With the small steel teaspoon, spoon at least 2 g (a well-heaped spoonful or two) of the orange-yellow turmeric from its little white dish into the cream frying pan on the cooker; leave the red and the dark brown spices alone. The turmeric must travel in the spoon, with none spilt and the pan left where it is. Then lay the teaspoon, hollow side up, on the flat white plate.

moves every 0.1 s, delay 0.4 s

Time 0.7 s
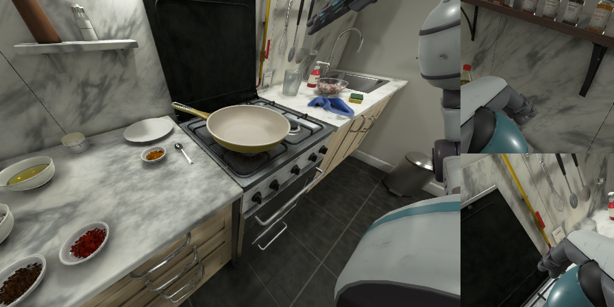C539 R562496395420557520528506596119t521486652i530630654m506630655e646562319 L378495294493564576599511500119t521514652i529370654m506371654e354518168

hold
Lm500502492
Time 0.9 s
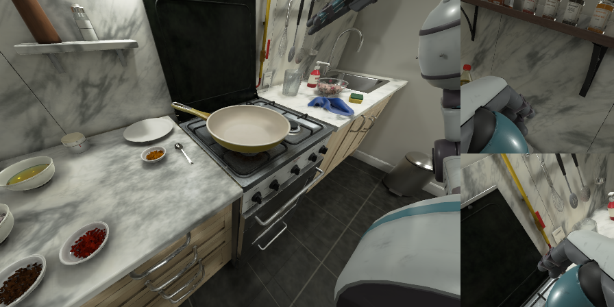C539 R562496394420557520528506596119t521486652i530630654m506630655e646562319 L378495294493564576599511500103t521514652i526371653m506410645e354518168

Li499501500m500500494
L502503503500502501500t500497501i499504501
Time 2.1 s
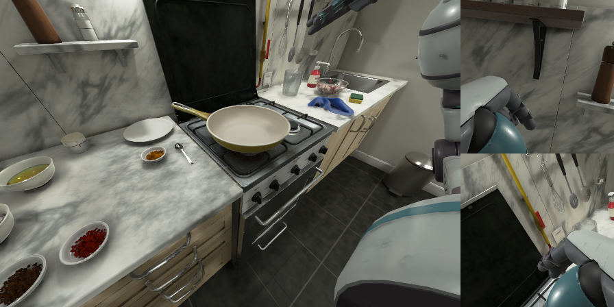C539 R562496395420557520528505596119t521486652i530630654m506630655e646562319 L388509310506569572588530464056t522496653i522393654m508445593e353524170

L533529522501526518500t502493487i502509496e499511509
L534528519501525518500t501493492i501510499
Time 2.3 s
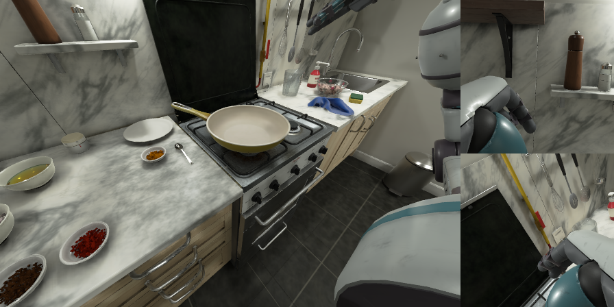C539 R562496394420557520528505596119t521486652i530630654m506630655e646562319 L394515317510572569576540448045t522489653i522402648m508445593e353528172

L535528518502525519500t500492497i501506500
L536527516502525519500t500490499i501505500
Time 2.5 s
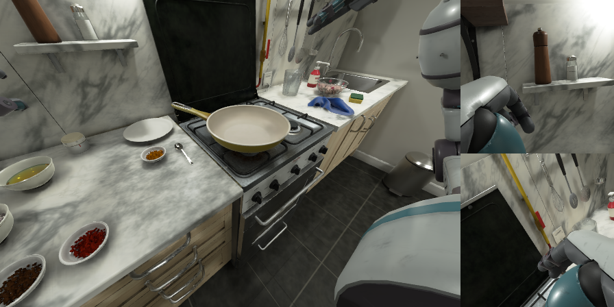C539 R562496394420557520528505596119t521486652i530630654m506630655e646562319 L401522322513574566559548435035t523482644i524407637m508445593e352531174

L536527515502525519500e501497519
L537527514501525519500t500497500e501489521
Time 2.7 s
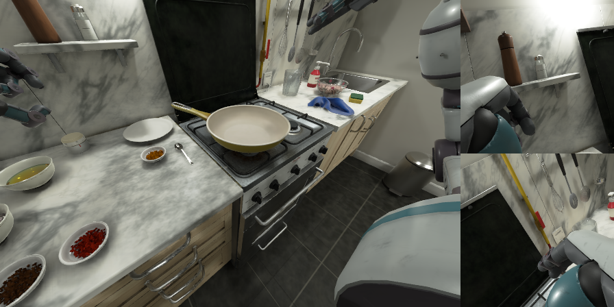C539 R562496394420557520528505596119t521486652i530630654m506630655e646562319 L408528327514576564539555426027t524477636i525413636m508445593e352533176

L537527513499524519500t500499500i500501500e503481527
L538527514496524519500t500498500e505470533
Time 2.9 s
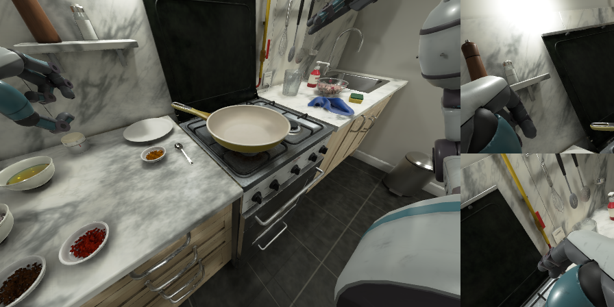C539 R562496394420557520528505596119t521486652i530630654m506630655e647562319 L415534330514577562517560422020t524472634i526417636m508445593e352534180

L539526515494524518500t500497500e508463539
L539526515490522516500t500498498i500504498m500500499
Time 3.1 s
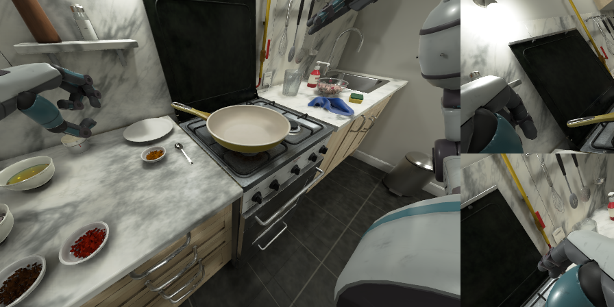C539 R562496394420557520528505596119t521486652i530630654m506630655e647562319 L423540334514579560494561421014t524467634i526419636m508445593e352534184

L537527516486520515500t500499500i500501500
L536527517483518513500t500499499i500502499
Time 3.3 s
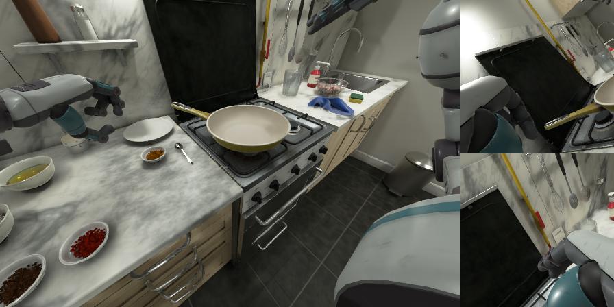C539 R562496394420557520528505596119t521486652i530630654m506630655e647562319 L431545336512581557472558423014t524467634i526420636m508445593e353530189

L535527518480516511500i500498501
L533527518478513508500t500499500m500500501e529495567
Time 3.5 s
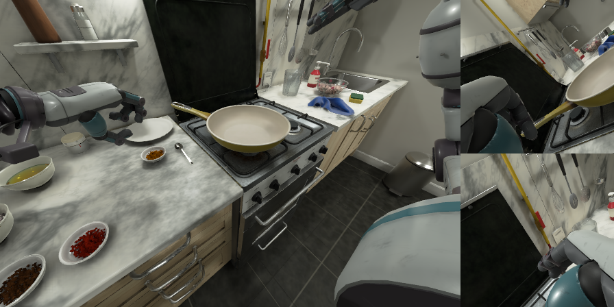C539 R562496394420557520528505596119t521486652i530630654m506630655e647562319 L439551339510586551452549427012t524465634i526420636m508445593e354523197

L531525518478511506500e531499563
L524519515482508504500e528502551
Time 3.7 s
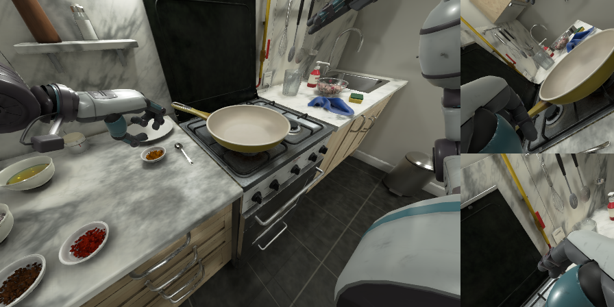C539 R562496394420557520528505596119t521486652i530630654m506630655e646562320 L446557343507592539437535430010t524464633i526422635m508445592e357516209

L516513510488505502500e520504534
L508507505494502501500e511502517
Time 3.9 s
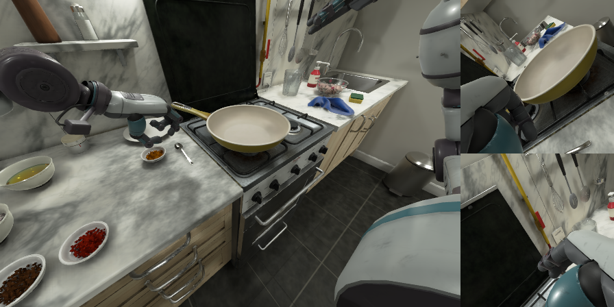C539 R562496394421557520528505596119t521486652i530630654m506630655e647562319 L453564346504597524428519434010t524463633i526421635m508445592e362514223

Le504498505
hold
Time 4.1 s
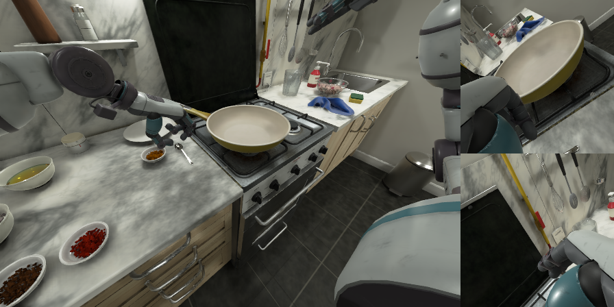C539 R562496394420557520528505596119t521486652i530630654m506630655e646562319 L460569349501600508422506437010t524463633i526420635m508445593e369514237

hold
L501502500
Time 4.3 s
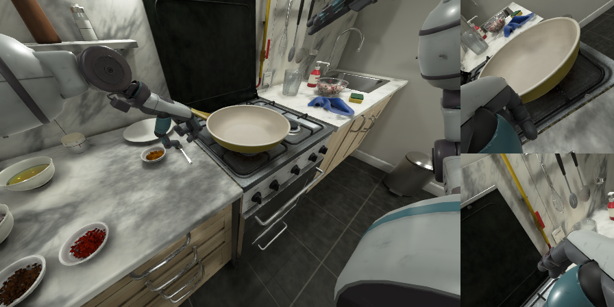C539 R562496395420557520528506596119t521486652i530630654m506630655e646562319 L462572351500600501420501440010t524463633i526420635m508445593e373515244

L502511498
L503520497500499500500
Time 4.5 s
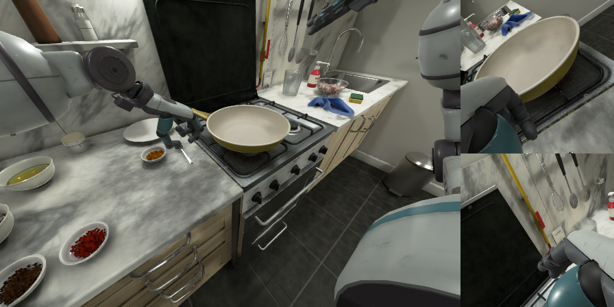C539 R562496395420557520528505596119t521486652i530630654m506630655e646562319 L463572351500600500420500440010t524463633i526420635m508445593e375514246

L503526496
L503527497500499500500
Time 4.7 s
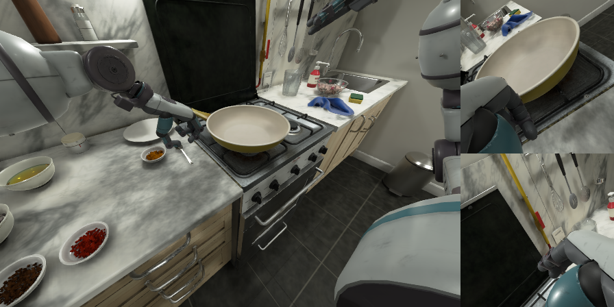C539 R562496395420557520528505596119t521486652i530630654m506630655e646562319 L463572351500600500420500439010t524463633i526420635m508445593e374514246

L502524498e500507502
L501517500
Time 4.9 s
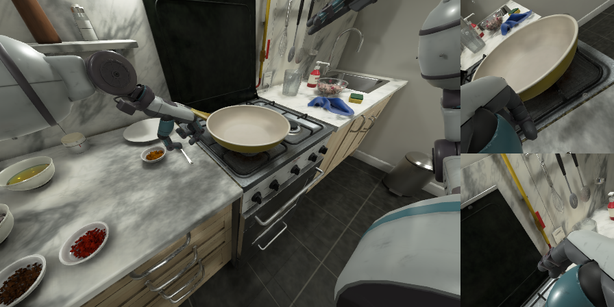C539 R562496394420557520528505596119t521486652i530630654m506630655e646562319 L463575350500600500421500439010t524463633i526420635m508445593e374515246

L501508500
hold
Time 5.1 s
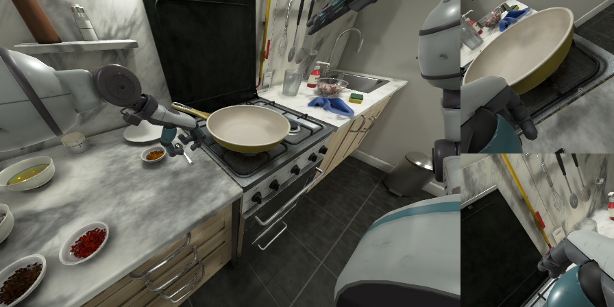C539 R562496394420557520528505596119t521486652i530630654m506630655e646562319 L464581350500600500421500439010t524463633i526420635m508445593e374517246

hold
hold
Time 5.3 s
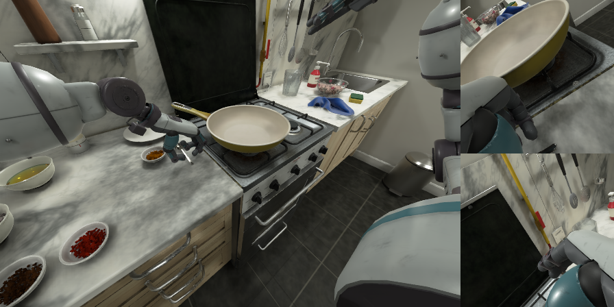C539 R562496394420557520528505596119t521486652i530630654m506630655e647562319 L464585349500600500421500438010t524463633i526420635m508445593e374519247

L499502501
L499504501
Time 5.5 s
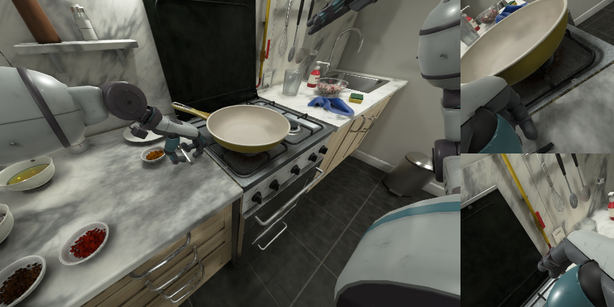C539 R562496394420557520528506596119t521486652i530630654m506630655e646562319 L464587349500600500421500438010t524463633i526420635m508445593e374520247

L499505500
L499505500
L500505500
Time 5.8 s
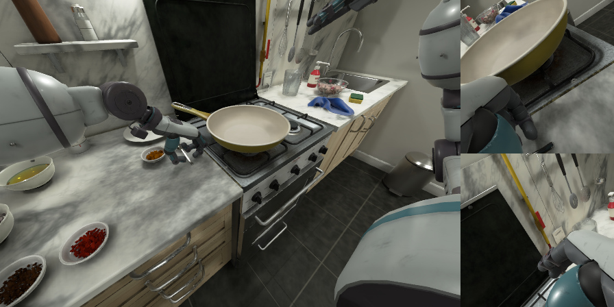C539 R562496394420557520528505596119t521486652i530630654m506630655e646562319 L464587349500600500421500438010t524463633i526420635m508445593e374520247

L500505500
L500505500
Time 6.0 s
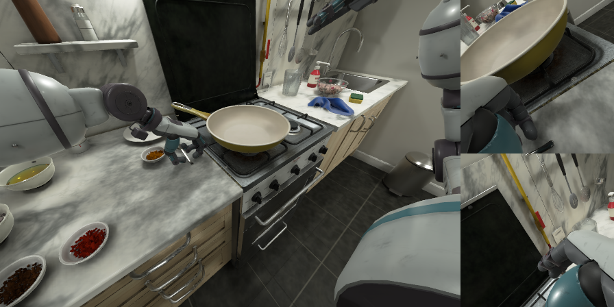C539 R562496394420557520528505596119t521486652i530630654m506630655e646562319 L464588350500600500421500438010t524463633i526420635m508445593e374521247

L500500500
Li499500501
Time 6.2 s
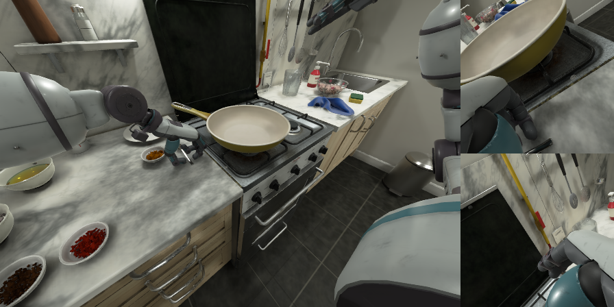C539 R562496394420557520528505596119t521486652i530630654m506630655e646562319 L464589350500600500421500438010t524463633i526420635m508445593e374521247

hold
hold
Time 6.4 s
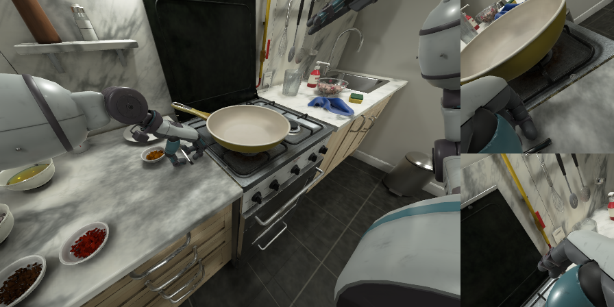C539 R562496394420557520528505596119t521486652i530630654m506630655e646562319 L464589350500600500421500438010t524463633i526420635m508445593e374522247

hold
hold
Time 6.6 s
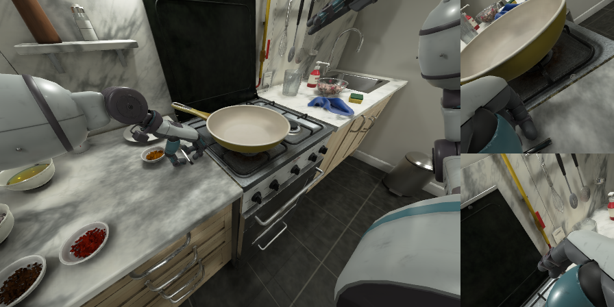C539 R562496394420557520528505596119t521486652i530630654m506630655e646562319 L464589350500600500421500438010t524463633i526420635m508445593e374522247

Lt500498500i500502500
Lt500495500i501505500
hold
Li501505500
Lt500498500i500505500
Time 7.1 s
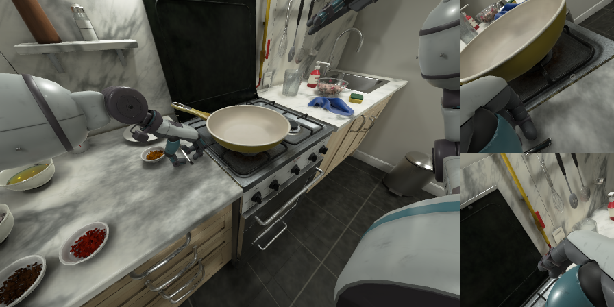C539 R562496394420557520528505596119t521486652i530630654m506630655e646562319 L464589350500600500421500438010t524463633i526420635m508445593e374522247

Lt500498500i500505500
Lt500497500i500505500
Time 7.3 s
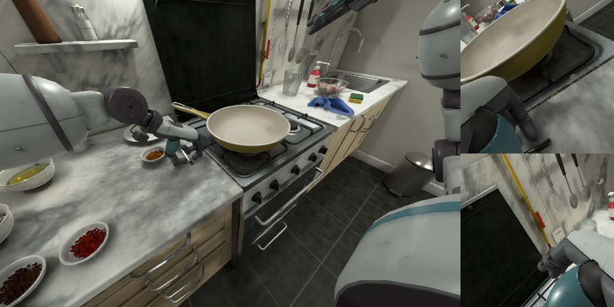C539 R562496394420557520528505596119t521486652i530630654m506630655e646562319 L464589350500600500421500438006t524460633i527423635m508445593e374522247

Lt500496500i501505500
Lt500496500i501505500
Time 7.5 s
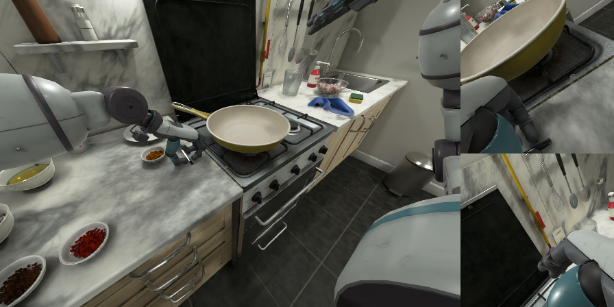C539 R562496394420557520528505596119t521486652i530630654m506630655e646562319 L464589350500600500421500438003t524458633i527426635m508445593e374522247

Lt500496500
Lt500500499i499500500
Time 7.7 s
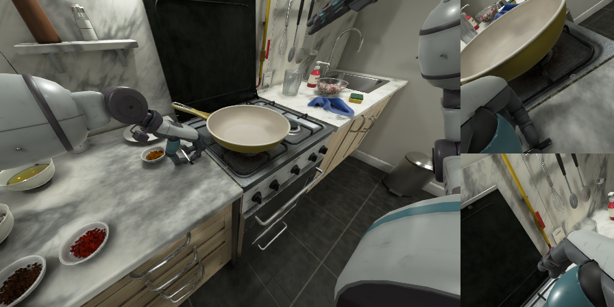C539 R562496394420557520528505596119t521486652i530630654m506630655e646562319 L464589350500600500421500438000t524457633i527429635m508445593e374522247

Lt500498498i500502498m500500498
Lt501496497i501504497m500501496
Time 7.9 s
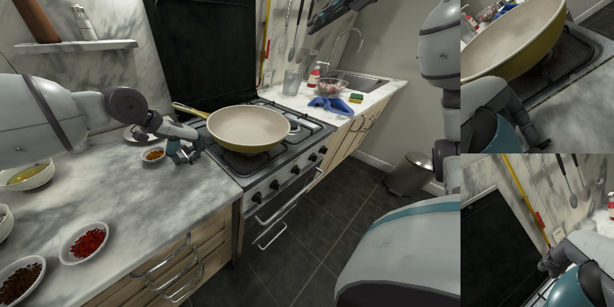C539 R562496394420557520528505596119t521486652i530630654m506630655e646562319 L464589350500600500421500438000t524455633i528432635m508445593e374522247

hold
Lt501495498m500500496
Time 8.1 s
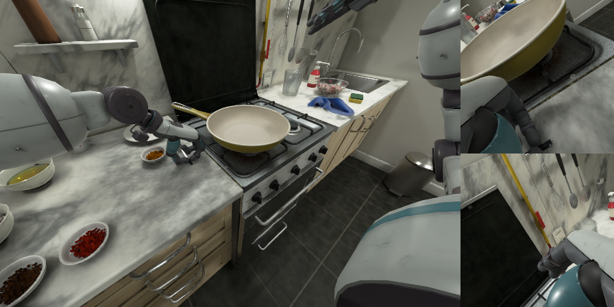C539 R562496394420557520528505596119t521486652i530630654m506630655e646562319 L464589350500600500421500438000t524454634i528433636m508445593e374522247

L500499500m500500496
L500497500m501500496
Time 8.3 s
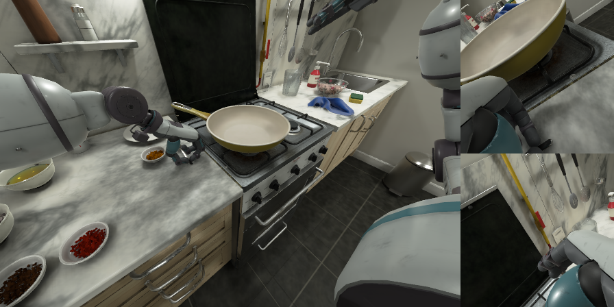C539 R562496394420557520528505596119t521486652i530630654m506630655e646562319 L464589350500600500421500438000t524455633i528433635m508445592e374522247

L500493500m501500496
L498485498498501499500
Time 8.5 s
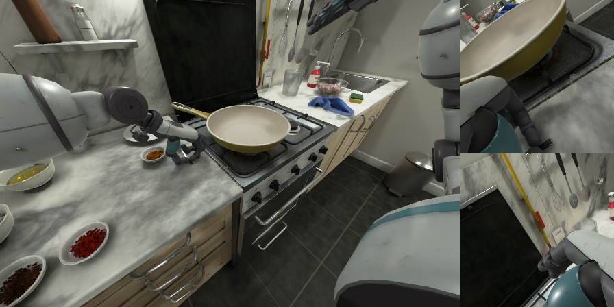C539 R562496394420557520528505596119t521486652i530630654m506630655e646562319 L464589350500600500421500438000t524455633i528433635m508446590e374522247

L496476496496502497500t500497499i500503499m500500496
L493469494493503495500e499498498
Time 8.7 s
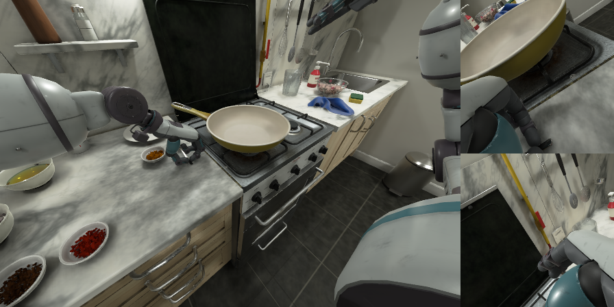C539 R562496394420557520528505596119t521486652i530630654m506630655e646562319 L464589350500600500421500438000t524454633i528433635m508446587e374522247

L490466492490504493500e499498498
L486467490489505492500m500499501
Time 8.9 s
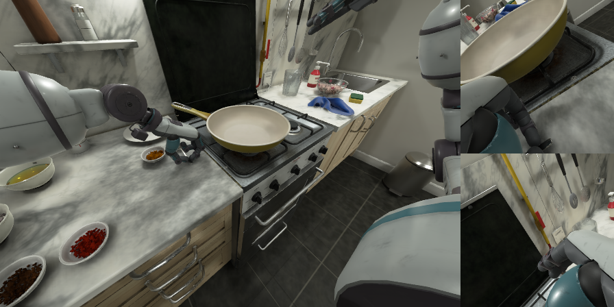C539 R562496394420557520528505596119t521486652i530630654m506630655e646562319 L464587349500600500421500438000t524454633i528433635m509446585e374521247

L484472488487506491500
L481477486486507491500
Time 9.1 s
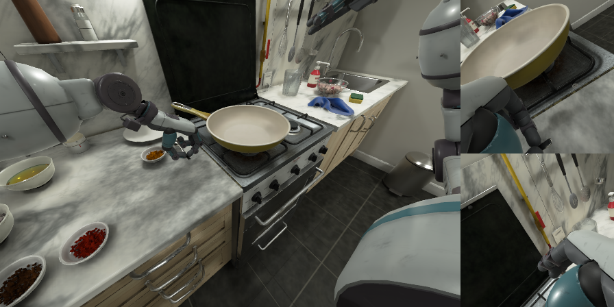C539 R562496394420557520528505596119t521486652i530630654m506630655e646562319 L463581348503600496420500440000t524454633i528433635m509446582e373521246

L480482485485507490500e499511501
L478487484485506490500e499511501
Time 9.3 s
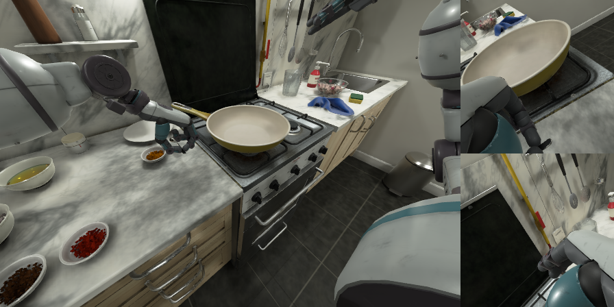C539 R562496395420557520528505596119t521486652i530630654m506630655e646562319 L461574346508599489418500442000t524454633i527433636m509446581e373521246

L477489484484507490500e500513502
L476490485484507490500e501514503
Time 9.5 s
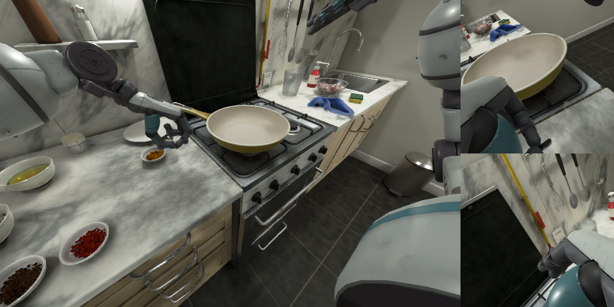C539 R562496395420557520528505596119t521486652i530630654m506630655e646562319 L458568343514597479416501446000t524454633i527433636m509445583e372523245

L478493486485507490500e502513505
L483495490488506492500
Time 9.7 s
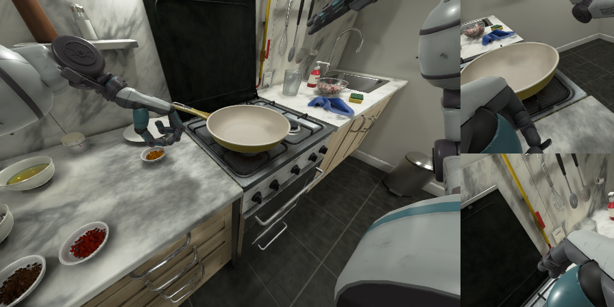C539 R562496394420557520528506596119t521486652i530630654m506630655e647562319 L454564339520593469413502450000t524454633i527433636m509445583e372525245

L489497493491504495500
L495498497
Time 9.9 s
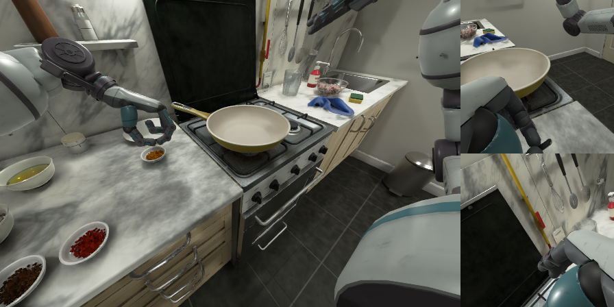C539 R562496394420557520528505596119t521486652i530630654m506630655e646562319 L449562335525587458411503455000t524454633i527433636m509445583e371527245

L498500499
hold
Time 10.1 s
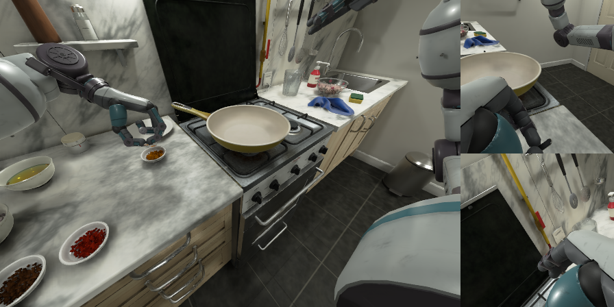C539 R562496394420557520528505596119t521486652i530630654m506630655e647562319 L445560331529581449409506458000t524454633i527433636m509445583e371530245

hold
hold
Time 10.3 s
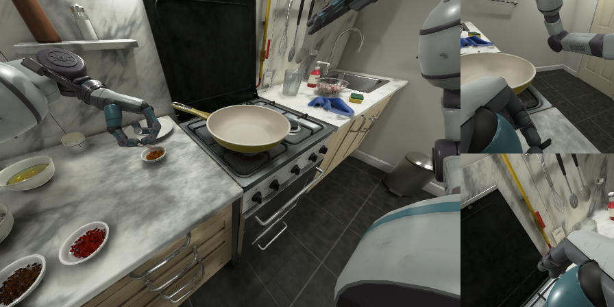C539 R562496394420557520528505596119t521486652i530630654m506630655e647562319 L443559330530577444409507460000t524454633i527433636m509445583e372532246

hold
L501504500499500500500
L501508500498499499500
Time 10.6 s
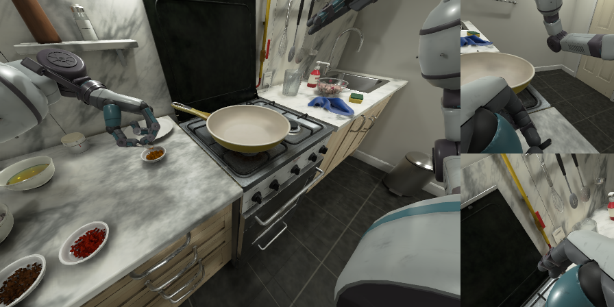C539 R562496394420557520528505596119t521486652i530630654m506630655e646562319 L442559330530577444408506460000t524454633i527433636m509445583e372532246

L501512500497498498500e499515499
L500514500497498498500e500523501
L500515499
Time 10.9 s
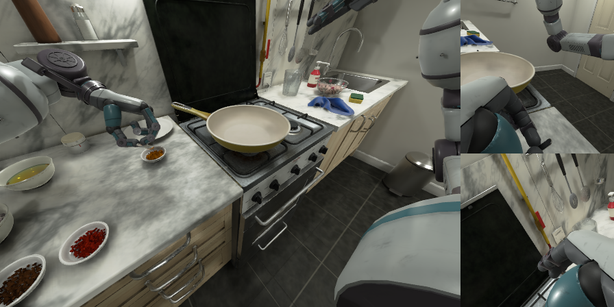C539 R562496394420557520528505596119t521486652i530630654m506630655e646562319 L442559330530577444408506460000t524454633i527433636m509445583e372532246

L500514500
L500513500502500500500
